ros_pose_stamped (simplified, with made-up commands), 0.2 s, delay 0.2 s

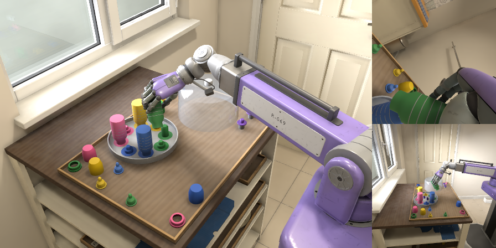R 672 -31 211, 52 9 -85, 23 95 23, 46, tips 16 15 122, 21 76 123, 3 75 123, -12 75 120, -28 73 107. Base. Camera 37 669 856, 47 -64 -61, -82 -57 -3
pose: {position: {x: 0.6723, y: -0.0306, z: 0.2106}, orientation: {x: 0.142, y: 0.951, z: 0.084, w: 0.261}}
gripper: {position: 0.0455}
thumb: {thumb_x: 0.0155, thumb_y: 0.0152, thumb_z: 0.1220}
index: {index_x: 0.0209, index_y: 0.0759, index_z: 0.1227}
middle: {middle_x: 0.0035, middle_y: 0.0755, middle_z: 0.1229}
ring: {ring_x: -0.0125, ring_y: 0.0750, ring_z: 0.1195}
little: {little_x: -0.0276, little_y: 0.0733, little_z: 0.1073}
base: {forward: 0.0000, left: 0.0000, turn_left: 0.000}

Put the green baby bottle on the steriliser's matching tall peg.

pose: {position: {x: 0.6872, y: -0.0721, z: 0.2324}, orientation: {x: 0.097, y: 0.913, z: 0.031, w: 0.395}}
gripper: {position: 0.0310}
thumb: {thumb_x: 0.0135, thumb_y: 0.0302, thumb_z: 0.1191}
index: {index_x: 0.0209, index_y: 0.0680, index_z: 0.1217}
middle: {middle_x: 0.0037, middle_y: 0.0707, middle_z: 0.1220}
ring: {ring_x: -0.0124, ring_y: 0.0733, ring_z: 0.1194}
little: {little_x: -0.0275, little_y: 0.0713, little_z: 0.1074}
